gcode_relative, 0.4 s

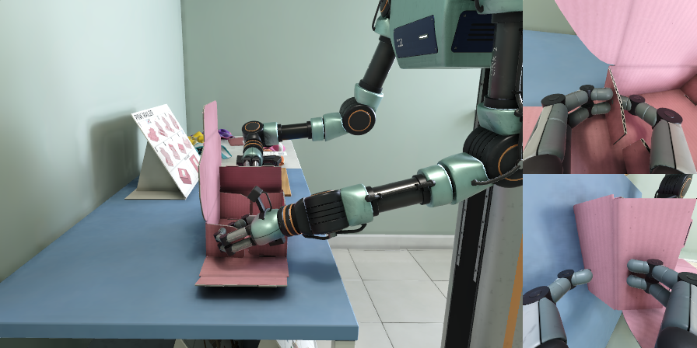R 469 -137 75, 2 87 -50, -1 50 87, 43, tips 0 -31 129, 12 29 130, -12 29 130. L 524 116 50, 87 -35 -35, -32 -94 14, 0, tips 0 11 130, 12 -5 127, -12 -6 130. Base. Camera 434 872 373, 1 -97 -24, -100 -1 0

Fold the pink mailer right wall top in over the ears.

T1 G91 G1 X-2.0 Y26.4 Z6.2 A-11.2 B-7.8 C-0.1 S41.6
T1 M100 (thumb) 0.0 2.5 0.0
T1 M100 (index) 0.0 -1.9 0.3
T1 M100 (middle) 0.0 -1.8 0.1
